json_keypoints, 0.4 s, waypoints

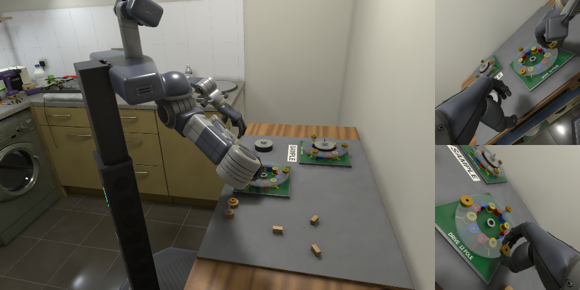R 305 -288 75, -5 -16 -98, 86 -51 4, 19, tips 15 30 124, 24 64 125, 6 63 125, -10 43 56, -22 42 51. L 388 -47 136, 0 0 -100, -64 77 0, 44, tips 15 -17 124, 24 -76 125, 7 -77 125, -10 -40 66, -22 -39 59. Base. Camera -249 -1078 707, 42 78 -45, 86 -50 -6
{"right": {"points": [311.4, -268.1, 193.2, 288.0, -277.9, 74.3, 321.6, -297.7, 75.8], "thumb": [14.6, 29.6, 124.0], "index": [23.6, 63.8, 125.1], "middle": [5.8, 63.5, 125.0], "ring": [-9.8, 42.7, 55.6], "little": [-22.0, 41.7, 51.1]}, "left": {"points": [388.8, -46.5, 255.8, 367.9, -22.1, 135.8, 409.0, -71.4, 135.8], "thumb": [14.9, -17.2, 124.1], "index": [24.0, -76.0, 125.1], "middle": [6.6, -76.8, 125.1], "ring": [-10.2, -39.9, 65.9], "little": [-21.7, -39.0, 59.5]}, "base": [0.0, 0.0, 0.000]}

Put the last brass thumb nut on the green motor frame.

{"right": {"points": [316.6, -270.6, 217.1, 288.8, -273.9, 97.7, 332.9, -300.3, 99.2], "thumb": [14.5, 21.2, 124.0], "index": [23.6, 72.3, 125.2], "middle": [5.8, 72.7, 125.1], "ring": [-9.9, 42.8, 57.0], "little": [-21.3, 40.9, 52.0]}, "left": {"points": [388.8, -46.3, 255.8, 368.1, -22.1, 135.8, 408.9, -71.1, 135.8], "thumb": [15.0, -17.3, 124.1], "index": [24.0, -75.6, 125.1], "ring": [-10.2, -39.9, 65.8], "little": [-21.4, -38.9, 59.5]}, "base": [0.0, -0.1, 0.000]}
